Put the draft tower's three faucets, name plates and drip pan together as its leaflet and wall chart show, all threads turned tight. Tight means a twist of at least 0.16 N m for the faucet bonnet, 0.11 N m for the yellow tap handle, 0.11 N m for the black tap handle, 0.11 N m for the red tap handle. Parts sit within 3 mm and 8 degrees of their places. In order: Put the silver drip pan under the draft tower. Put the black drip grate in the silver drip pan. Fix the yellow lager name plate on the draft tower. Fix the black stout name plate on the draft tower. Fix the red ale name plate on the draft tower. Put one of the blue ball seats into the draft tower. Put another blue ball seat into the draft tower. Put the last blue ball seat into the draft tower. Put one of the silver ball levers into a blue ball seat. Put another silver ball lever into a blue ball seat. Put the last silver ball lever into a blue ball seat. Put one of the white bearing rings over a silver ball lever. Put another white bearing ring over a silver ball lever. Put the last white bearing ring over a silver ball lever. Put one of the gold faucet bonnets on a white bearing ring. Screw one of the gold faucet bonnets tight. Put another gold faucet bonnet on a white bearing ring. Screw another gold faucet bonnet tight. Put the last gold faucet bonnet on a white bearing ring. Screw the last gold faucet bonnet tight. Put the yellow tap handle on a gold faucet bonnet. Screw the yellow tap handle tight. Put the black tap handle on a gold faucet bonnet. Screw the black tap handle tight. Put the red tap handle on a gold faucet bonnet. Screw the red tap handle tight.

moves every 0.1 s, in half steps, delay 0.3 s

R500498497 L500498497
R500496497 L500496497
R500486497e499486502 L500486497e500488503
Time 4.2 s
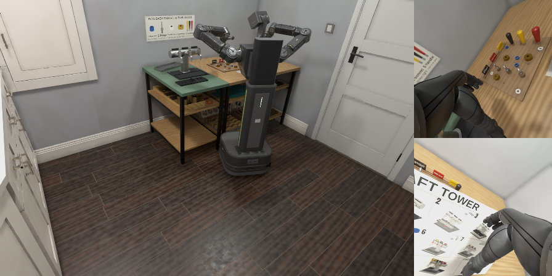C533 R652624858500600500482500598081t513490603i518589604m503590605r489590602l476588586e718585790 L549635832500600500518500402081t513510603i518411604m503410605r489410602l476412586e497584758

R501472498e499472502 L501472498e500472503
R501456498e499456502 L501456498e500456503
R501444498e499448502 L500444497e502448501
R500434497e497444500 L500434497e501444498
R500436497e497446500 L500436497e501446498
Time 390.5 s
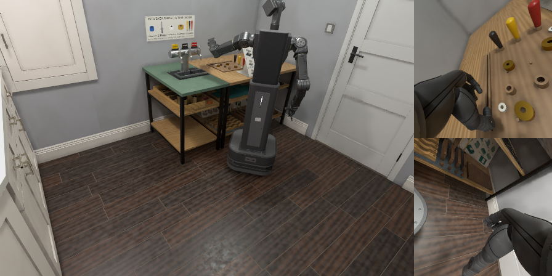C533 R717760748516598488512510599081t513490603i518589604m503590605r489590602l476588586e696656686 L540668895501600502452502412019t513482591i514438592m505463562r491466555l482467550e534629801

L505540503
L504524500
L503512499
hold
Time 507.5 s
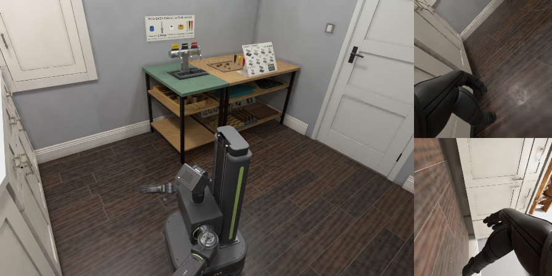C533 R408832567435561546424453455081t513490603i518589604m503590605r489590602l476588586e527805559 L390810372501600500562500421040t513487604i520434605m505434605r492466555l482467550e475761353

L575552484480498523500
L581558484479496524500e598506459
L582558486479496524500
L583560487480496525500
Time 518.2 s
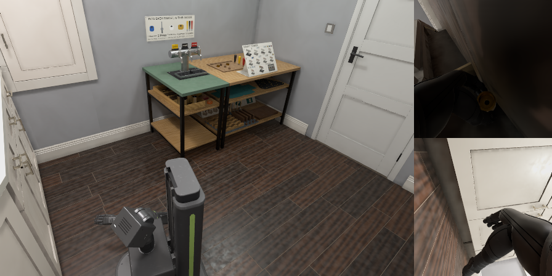C533 R355832500435561546424453454081t513490603i518589604m503590605r489590602l476588586e474805492 L364875260425541448551485415034t513485604i520438605m505438605r492466555l482467550e452796284

Lt500491498i500503499m500504498r500500498l500500498
Lt501487498i499504499m500506498
Li499505499r500500497l501500498
Li499506499m500506498l501499498
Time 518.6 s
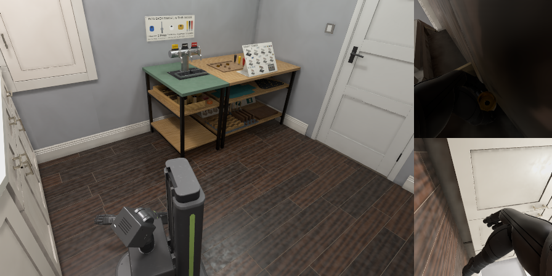C533 R355832500435561546424453454081t513490603i518589604m503590605r489590602l476588586e474805492 L364875260425541448551485415034t513485604i520439605m505438605r492466555l482467550e452796284

Lr500500498
Lt500489498m500506499r500500498l500500498
Lr499500498l500500498
hold
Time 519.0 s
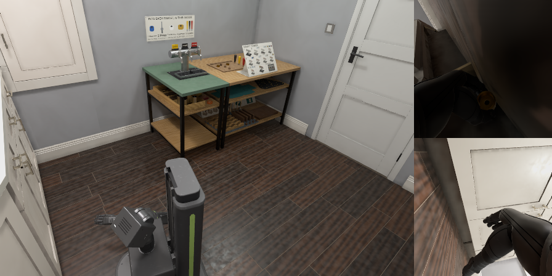C533 R355832500435561546424453454081t513490603i518589604m503590605r489590602l476588586e474805492 L364875260425541448551485415031t513483604i520440605m505439605r492466552l483466547e452796284

Lr500500498l500500498
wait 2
L504496501r500499498l500499499
L507496504
L516496507
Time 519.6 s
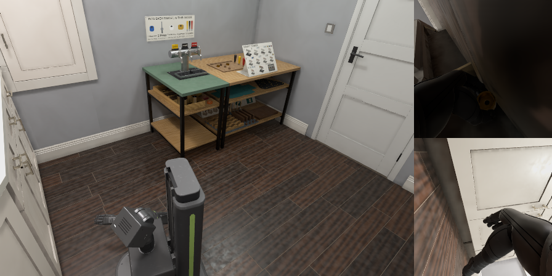C533 R355832500435561546424453454081t513490603i518589604m503590605r489590602l476588586e474805492 L364875260425541448551485415031t513483604i520440605m505439605r492466549l482466544e452796284

L521496510
L531496517
L540496520r499499499
L551498526
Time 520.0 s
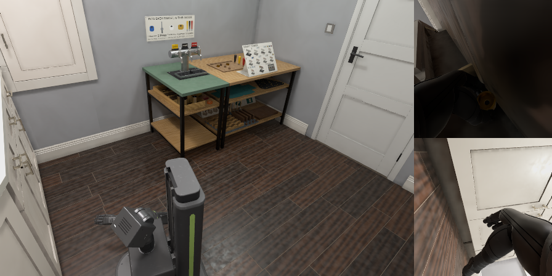C533 R355832500435561546424453454081t513490603i518589604m503590605r489590602l476588586e474805492 L365874260425541448551485415031t513483604i520440605m505439605r492465547l482465543e453796283

L558496527
L564496530
L565494531
L564488533
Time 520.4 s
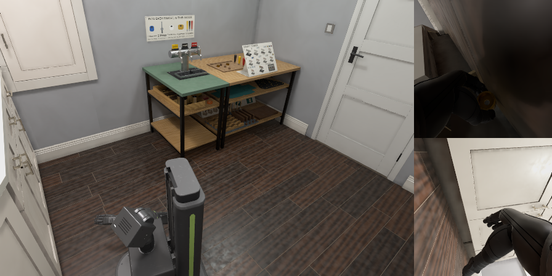C533 R355832500435561546424453454081t513490603i518589604m503590605r489590602l476588586e474805492 L372874264425541448551485415031t513483604i520440605m505439605r491464547l482465543e460794281

L564480533
L562474531
L559468528
L554468526
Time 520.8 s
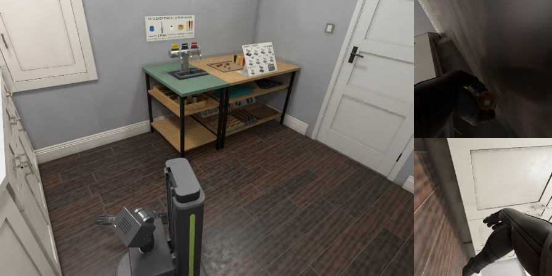C533 R355832500435561546424453454081t513490603i518589604m503590605r489590602l476588586e474805492 L383873269425541448551485415031t513483604i520440605m505439605r491464547l482465543e470791280

L545468523
L534472517
L524478513
L513486507
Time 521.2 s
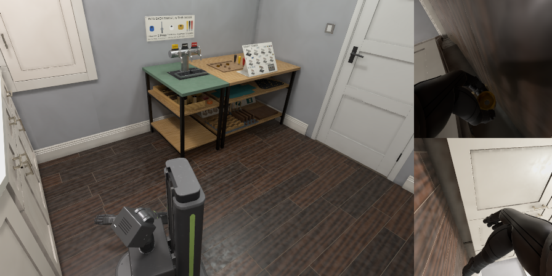C533 R355832500435561546424453454081t513490603i518589604m503590605r489590602l476588586e474805492 L393868274425541448551485415031t513483604i520440605m505439605r491464547l482465543e479785278

hold
hold
hold
hold
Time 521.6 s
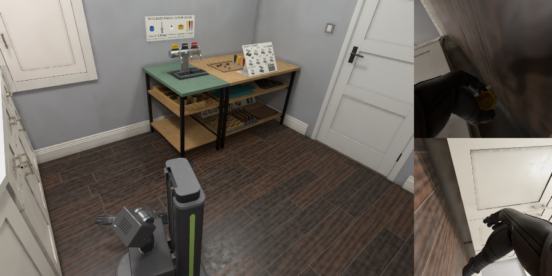C533 R355832500435561546424453454081t513490603i518589604m503590605r489590602l476588586e474805492 L397865276425541448551485415031t513483604i520440605m505439605r491464547l482465543e483780277

B494498500
B483494500
B471489500
B461485500
B453482500
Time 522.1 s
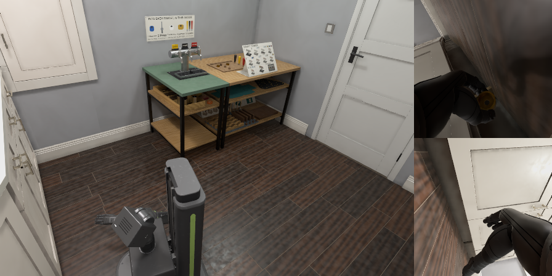C533 R356832501435561546424454454081t513490603i518589604m503590605r489590602l476588586e474805492 L398865278425541448551485415031t513483604i520440605m505439605r491464547l482465543e483780278

B447479500
B442477500
B440477500
B440477500
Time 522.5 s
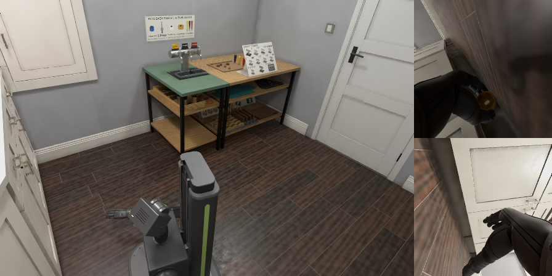C533 R370832513435561546424453454081t513490603i518589604m503590605r489590602l476588586e487805503 L413865290425541448551485415031t513483604i520440605m505439605r491464547l482465543e496780289

B444478500
B450481500
B458484500
B467487500
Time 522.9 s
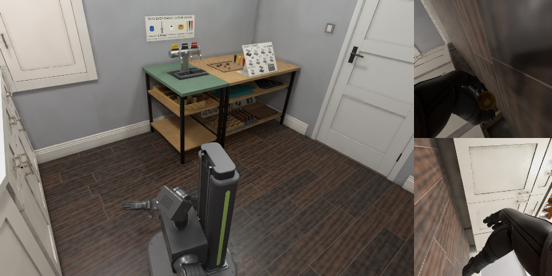C533 R391832532435561546424453454081t513490603i518589604m503590605r489590602l476588586e507805521 L433865308425541448551485415031t513483604i520440605m505439605r491464547l482465543e516780307

B478491500
B489496500
hold
hold
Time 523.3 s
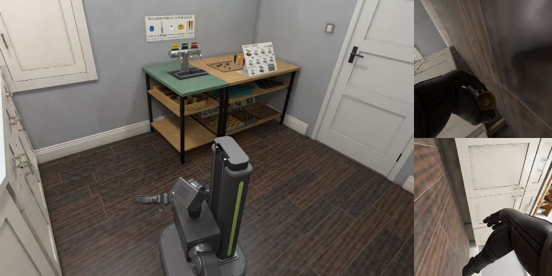C533 R405832544435561545424453455081t513490603i518589604m503590605r489590602l476588586e524805536 L447864321425540448551485415031t513483604i520440605m505439605r491464547l482465543e533780322

hold
hold
L480500511500486500500
L460502525500472500500
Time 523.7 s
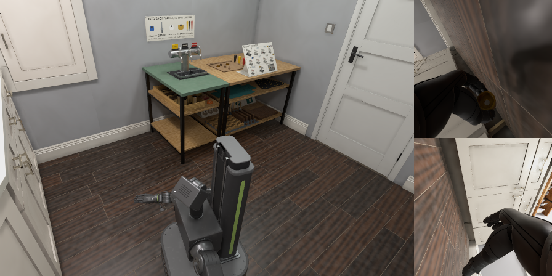C533 R405832545435561546424453454081t513490603i518589604m503590605r489590602l476588586e525805537 L448865321425541448551485415031t513483604i520440605m505439605r491464547l482465543e533780322

L446504537500460500500
L441504542500454500500
L439506544500452500500
L438508545500452500500
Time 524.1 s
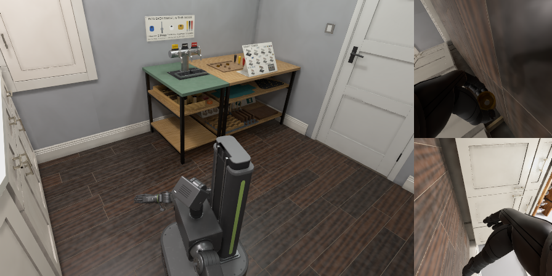C533 R405832545435561546424453454081t513490603i518589604m503590605r489590602l476588586e525805537 L444865323430540441559486420031t513483604i520440605m505439605r491464547l482465543e533782323

L436506544500452497500
L436506544500452497500
L436506544500452497500
L435506542500452500500e416572552
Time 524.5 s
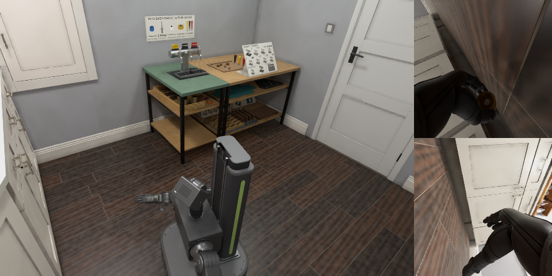C533 R405832545435561546424453454081t513490603i518589604m503590605r489590602l476588586e525805537 L434866330448540425578487439031t513483604i520440605m505439605r491464547l482465543e527793326

L431506544500452500500
L428508547500454500500
L429510545500454500500
L436512541500454500500
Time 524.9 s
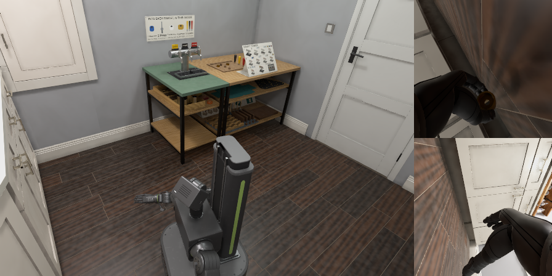C533 R405832545435561546424453454081t513490603i518589604m503590605r489590602l476588586e525805537 L422867337474541412593486466031t513483604i520440605m505439605r491464547l482465543e512808335

L448514532500458500500
L462516524500464500500e442540581
L476518516500476500500e466532565
L487520510e486526548
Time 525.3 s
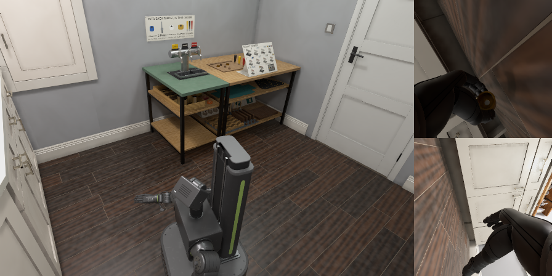C533 R405833545435561546424453455081t513490603i518589604m503590605r489590602l476588586e525805537 L413870343495541409598486488031t513483604i520440605m505439605r491464547l482465543e500816345

L494516506e496518530
L497514503e503514520
L500510500e504512516
L500508500e506510514
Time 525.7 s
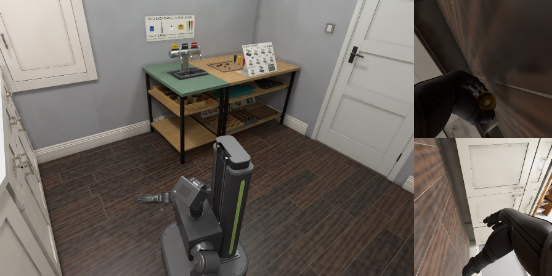C533 R405833545435561546424453455081t513490603i518589604m503590605r489590602l476588586e525805537 L409873345508541409599486502031t513483604i520440605m505439605r491464547l482465543e492822358

hold
hold
hold
Lt500492499i500504500m500505499
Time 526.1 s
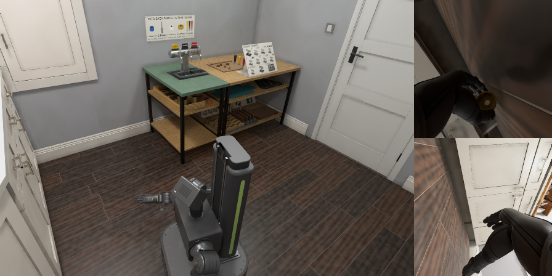C533 R405833545435561546424453454081t513490603i518589604m503590605r490590602l476588586e525805537 L409875345507541409599486502031t513483604i520440605m505439605r491464547l482465543e493824360

Lt500497500i500501500m500502500
Lt500501500i500499500m500499500
Lt500501500i500499500m500499500
Lt500502500i500498500m500498500
Lt500502500i500497500m500498500
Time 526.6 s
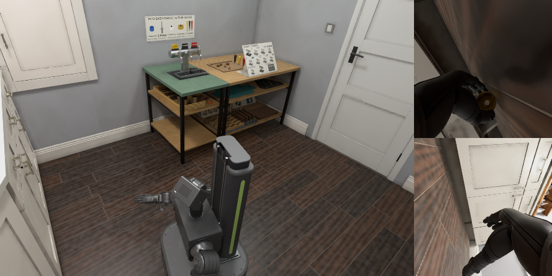C533 R405833545435561546424453455081t513490603i518589604m503590605r489590602l476588586e525805537 L409875346507541409599486502032t512483604i520440605m505439606r491464547l482465543e493824360

Lt500505500i500494500m500494500r500501501l500500501
Li500494500r501502503l501502502
Lr500501505l500501504
Ll500501503
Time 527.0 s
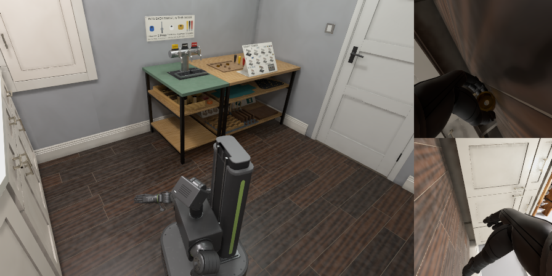C533 R405833545435561546424453455081t513490603i518589604m503590605r489590602l476588586e525805537 L409875346507541409599486502037t512486604i520436605m505436606r491464547l482465543e493824360

Lr500500502
Lr500500502l500500501
Ll501500501
Lr500500502l501500501
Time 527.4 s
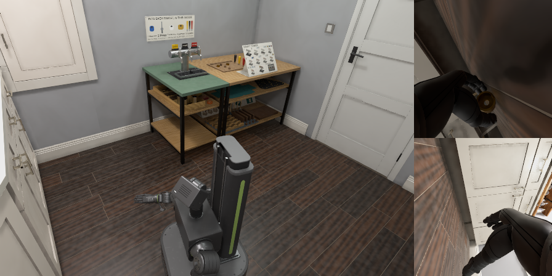C533 R405833545435561546424453454081t513490603i518589604m503590605r490590602l476588586e525805537 L409875346507541409599486502046t512490604i520431605m505431606r492466552l481467547e493824360

Lr500500502l500500501
Ll500500501
Lr500500502l500500501
L501498499506508506500l500500501
L501498499513518510500
L504496499516526513500l501500501
L504496499518528513500
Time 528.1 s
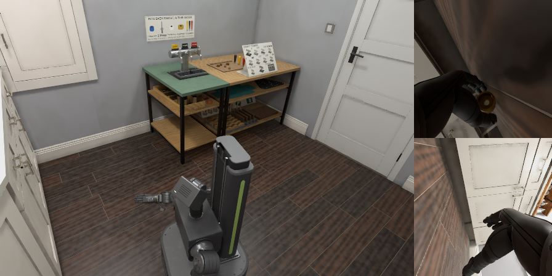C533 R405833545435561546424453455081t513490603i518589604m503590605r489590602l476588586e525805537 L409875346506541409599486501046t512490604i520431605m505431606r492466555l482467549e494824360

L506496497520530514500
L506496497521528513500
L504496496527520507500
L501496496534510500500
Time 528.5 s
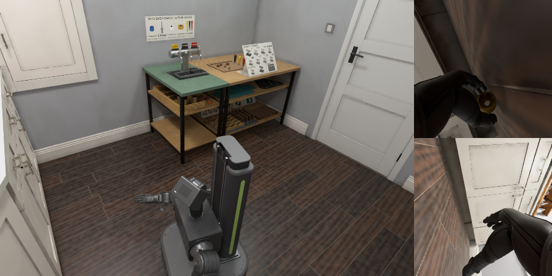C533 R405833545435561546424453454081t513490603i518589604m503590605r489590602l476588586e525805537 L409875346492549413599493487046t512490604i520431605m505431606r492466556l482467550e499823355

L499494496538504493500
L499494496541500490500
L499494496542500489500
L500494494542500489500
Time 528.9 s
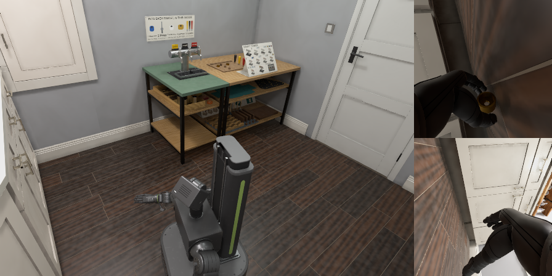C533 R405833545435561546424453454081t513490603i518589604m503590605r489590602l476588586e525805537 L409875345481564426597500476046t512490604i520431605m505431606r492466556l482467550e505819347

L499494496541500490500
L499494496541500490500
L497494494542500489500
L497494494542500489500
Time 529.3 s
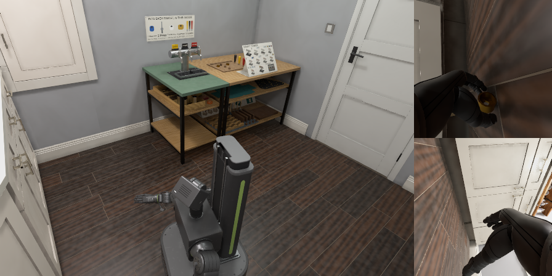C533 R405833545435561546424453454081t513490603i518589604m503590605r489590602l476588586e525805537 L409874345485580441597500476046t512490604i520431605m505431606r492466556l482467550e505815343

L499496493542500489500
L499496493544500490500
L499496493544500490500
L499496493542500489500
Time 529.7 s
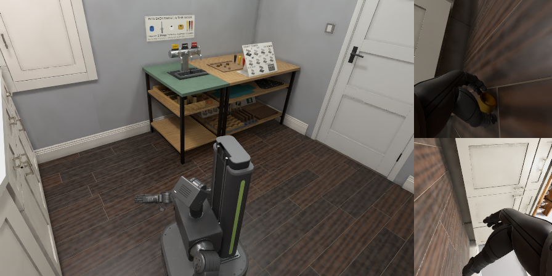C533 R405833545435561546424453454081t513490603i518589604m503590605r489590602l476588586e525805537 L409874345491592462597499475046t512490604i520431605m505431606r492466556l482467550e504810338

L499496493541500490500
L499496493541500490500
L499498493542498489500
L497498494542498489500
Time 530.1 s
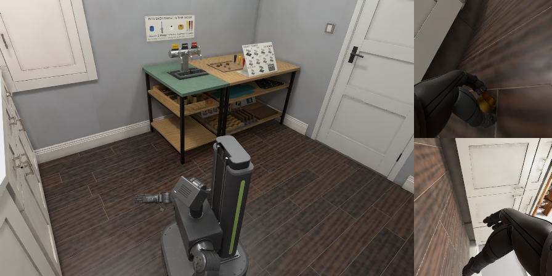C533 R405833545435561546424453454081t513490603i518589604m503590605r489590602l476588586e525805537 L409874345497599486597499475046t512490604i520431605m505431606r492466556l482467550e502805335

L497498494544500490500
L497498494542500492500
L499500496542500492500
L499500496541500490500
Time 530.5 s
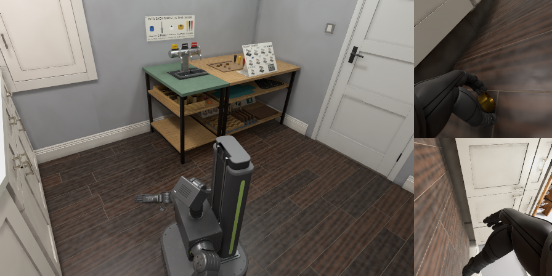C533 R405833545435561546424453454081t513490603i518589604m503590605r489590602l476588586e525805537 L409874344503599510597499476046t512490604i520431605m505431606r492466556l482467550e498803334

L499500496542500489500
L499500496541500490500
L497498497528500494500
L500500500514500497500
